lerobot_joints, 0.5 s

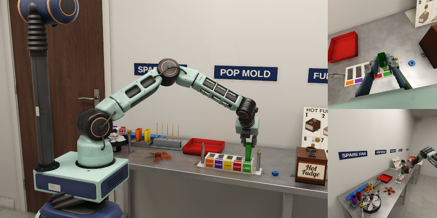R joints 34 57 -40 75 -93 -62 -102, 556 -506 141, 69 -1 -73, -1 -100 0, 27. Torso joints 336. Base. Camera -984 -654 615, 92 34 -20, 35 -94 0
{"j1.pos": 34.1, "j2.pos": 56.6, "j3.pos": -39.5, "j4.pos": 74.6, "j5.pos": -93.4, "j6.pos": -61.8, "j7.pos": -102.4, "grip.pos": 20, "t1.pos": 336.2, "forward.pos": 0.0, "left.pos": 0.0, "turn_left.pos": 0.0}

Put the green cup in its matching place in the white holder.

{"j1.pos": 35.1, "j2.pos": 59.8, "j3.pos": -37.7, "j4.pos": 74.8, "j5.pos": -90.7, "j6.pos": -59.9, "j7.pos": -106.0, "grip.pos": 18, "t1.pos": 336.3, "forward.pos": 0.2, "left.pos": 0.1, "turn_left.pos": 0.0}
